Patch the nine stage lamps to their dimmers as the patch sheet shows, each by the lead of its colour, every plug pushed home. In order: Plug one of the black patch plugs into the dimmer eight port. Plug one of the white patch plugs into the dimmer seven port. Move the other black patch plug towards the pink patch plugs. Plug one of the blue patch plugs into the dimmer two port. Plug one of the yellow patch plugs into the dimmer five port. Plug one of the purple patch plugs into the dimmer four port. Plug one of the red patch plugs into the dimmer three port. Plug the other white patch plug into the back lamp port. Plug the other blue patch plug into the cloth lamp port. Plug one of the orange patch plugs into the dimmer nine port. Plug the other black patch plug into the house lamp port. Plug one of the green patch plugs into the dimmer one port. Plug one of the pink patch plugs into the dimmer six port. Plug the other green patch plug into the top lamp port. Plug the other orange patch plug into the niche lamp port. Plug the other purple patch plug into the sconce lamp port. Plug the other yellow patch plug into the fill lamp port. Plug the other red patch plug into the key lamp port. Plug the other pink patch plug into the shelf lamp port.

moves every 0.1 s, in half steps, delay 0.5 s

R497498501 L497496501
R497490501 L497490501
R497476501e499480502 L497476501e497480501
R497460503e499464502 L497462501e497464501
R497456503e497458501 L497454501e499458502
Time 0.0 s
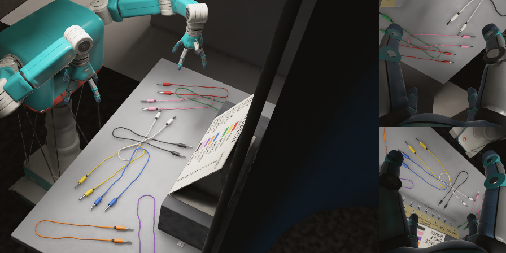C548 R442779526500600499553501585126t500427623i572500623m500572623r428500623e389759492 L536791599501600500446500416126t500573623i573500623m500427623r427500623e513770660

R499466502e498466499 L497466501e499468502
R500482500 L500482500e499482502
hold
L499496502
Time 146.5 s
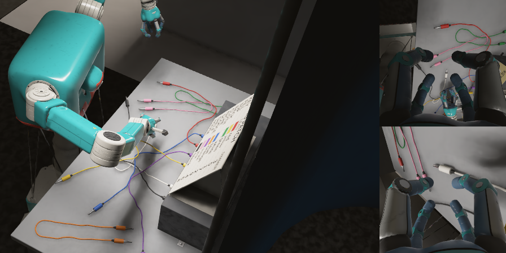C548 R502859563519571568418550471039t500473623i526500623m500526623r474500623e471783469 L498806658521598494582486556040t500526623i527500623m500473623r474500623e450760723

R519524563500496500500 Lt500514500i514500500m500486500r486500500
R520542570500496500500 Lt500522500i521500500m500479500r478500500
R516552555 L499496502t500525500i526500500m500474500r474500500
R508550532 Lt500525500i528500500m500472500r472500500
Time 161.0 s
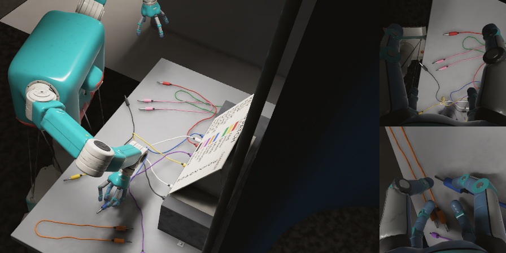C548 R468873474458571443587550498040t500474623i526500623m500527623r474500623e463785460 L497804660517599497581488557126t500573623i573500623m500427623r428500623e450760723

Rm500502500
Rt500507500i494500500m500493500r507500500
R497500503500502500500t500511500i489500500m500489500r511500500
Rt500511500i489500500m500489500r511500500
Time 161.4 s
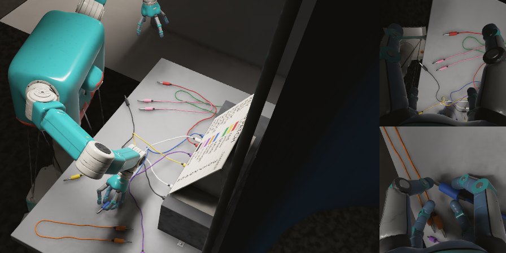C548 R468873474458571443587550498039t500474623i525500623m500526623r474500623e463786460 L497804660517599497581488557126t500573623i573500623m500427623r428500623e450760723

Ri493500500m500493500r507500500
R499496502t500502498i494500497m500494497r505500497
Rt500506495i486500491m500486491r512500492
Rt500511492i478500485m500477485r519500487
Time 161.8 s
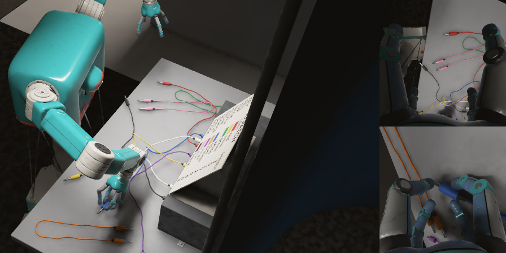C548 R468874474458571444587550498025t500481623i519500623m500519623r480500623e463786460 L497804660517599497581488557126t500573623i573500623m500427623r428500623e450760723

R500498500t500511493i478500485
Rt500506496i478500487r509500494
Rt500504498i478500487r507500496
hold
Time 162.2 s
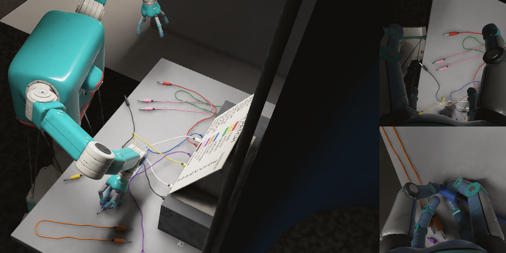C548 R468874474458571444587550498015t500488620i517500622m500517622r491500618e463786460 L497804660517599497581488557126t500573623i573500623m500427623r428500623e450760723

hold
Rr507500496
hold
hold
hold
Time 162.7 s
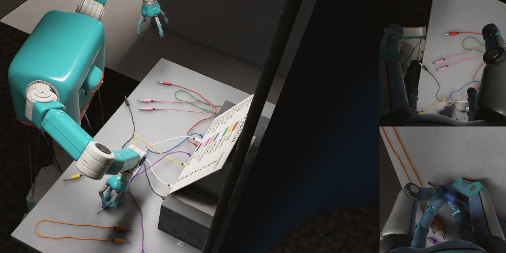C548 R468874474458571444587550497010t500492617i517500622m500516622r495500616e463786460 L497804660517599497581488557126t500573623i573500623m500427623r428500623e450760723

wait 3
R499470502
R500442504
R507418509e486446496
R513404516500498500500e489438504
R519400526499486502500
R524406535499474502500
R530414541500464500500
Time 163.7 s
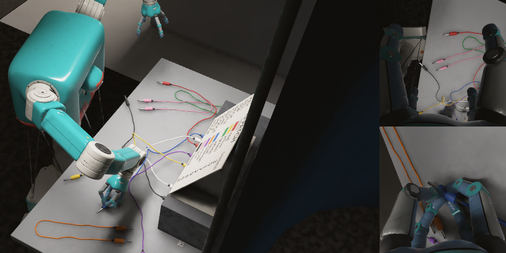C548 R468870474458571444587550497010t500492618i517500622m500516622r496500616e462782459 L497804660517599497581488557126t500573623i573500623m500427623r428500623e450760723

R537422546500458500500e517436547
R539434550499456502500e522438555
R542442555500454500500e518442558
R543452556500450500500e516448559
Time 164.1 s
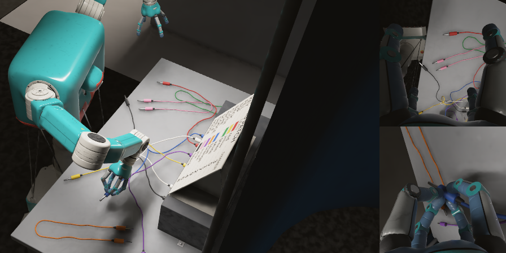C548 R473849479463571440586550506010t500492618i517500622m500516622r496500616e461770461 L497804660517599497581488557126t500573623i573500623m500427623r428500623e450760723

R546458555498450499500e514460552
R547466557500450500500e513474545
R549472558500450500500
R552478557500448500500
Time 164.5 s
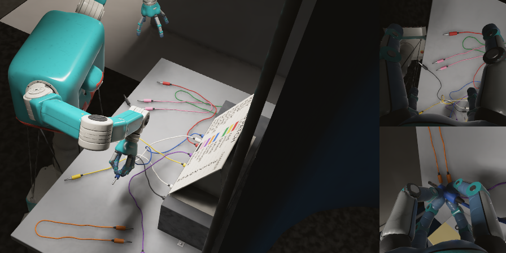C548 R481836488481571432581550530010t500492618i517500622m500516622r496500616e464757472 L497804660517599497581488557126t500573623i573500623m500427623r428500623e450760723

R552484555500448500500
R554490556501448498500
R554494556501448498500
R555500554500448500500
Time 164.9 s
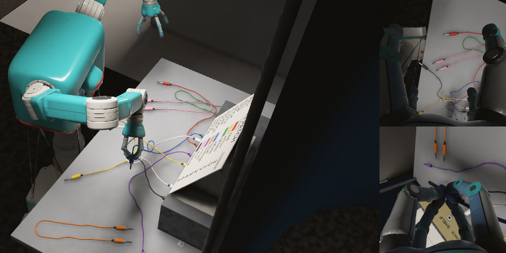C548 R492828500508571430564550558010t500492618i517500622m500516622r496500616e467751482 L497804660517599497581488557126t500573623i573500623m500427623r428500623e450760723

R558508553500448500500
R558516551503450499500
R559522550503450499500
R563532545501452498500
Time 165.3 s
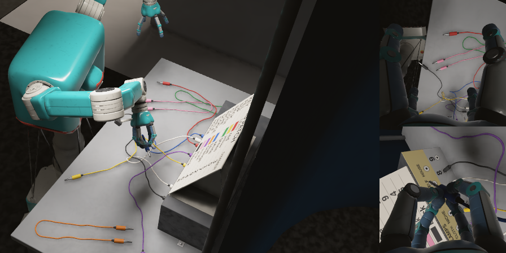C548 R506826514537571440534550580010t500492618i517500622m500516622r496500616e470750487 L497804660517599497581488557126t500573623i573500623m500427623r428500623e450760723

R563542540500458500500
R561556531500474500500
R554564521
R540558509
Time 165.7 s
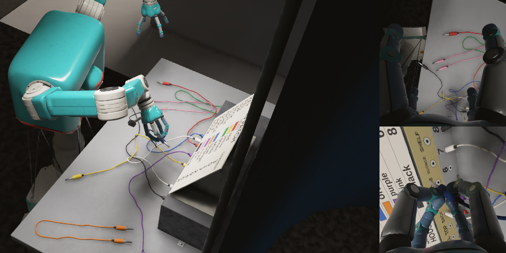C548 R520830526556571458502550587010t500492618i517500622m500516622r496500616e473754489 L497804660517599497581488557126t500573623i573500623m500427623r428500623e450760723

R526544500
R510522498
hold
R497496501
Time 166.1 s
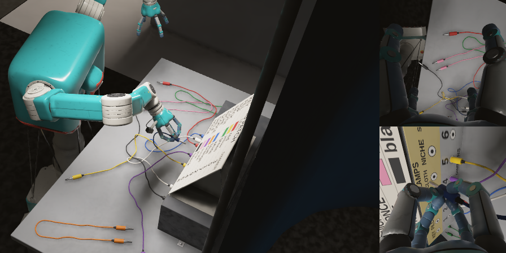C548 R532840532564571470484550585010t500492618i517500622m500516622r496500616e479764492 L497804660517599497581488557126t500573623i573500623m500427623r428500623e450760723

hold
hold
hold
hold
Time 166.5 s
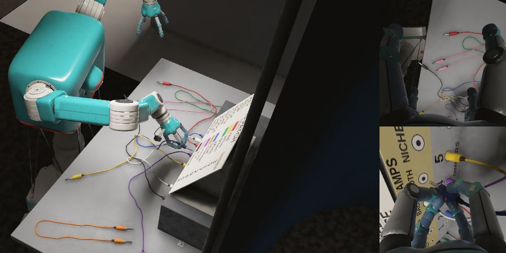C548 R537848533564571470484550585010t500492618i517500622m500516622r496500616e481769494 L497804660517599497581488557126t500573623i573500623m500427623r428500623e450760723

R506496496498500495500
R515496491498498490500
R515496491
R511496494499500497500
R509496495
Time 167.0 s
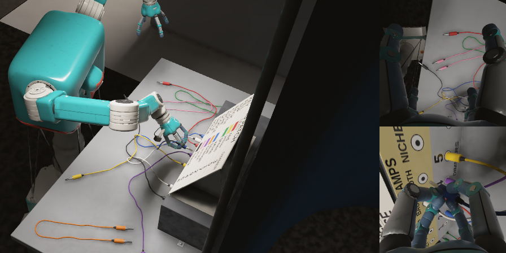C548 R537848533564571470484550585010t500492618i517500622m500516622r496500616e481769494 L497804660517599497581488557126t500573623i573500623m500427623r428500623e450760723

R508496497
R506496496
R505496498
hold
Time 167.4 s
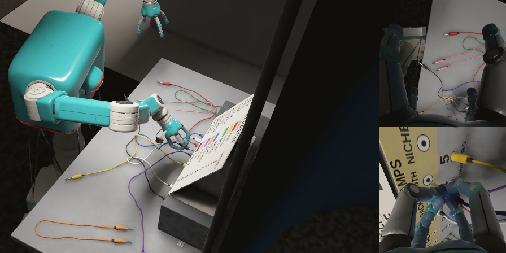C548 R540848531567568470486552584010t500492618i517500622m500516622r496500616e481770493 L497804660517599497581488557126t500573623i573500623m500427623r428500623e450760723

R500496500
R500496500
hold
hold
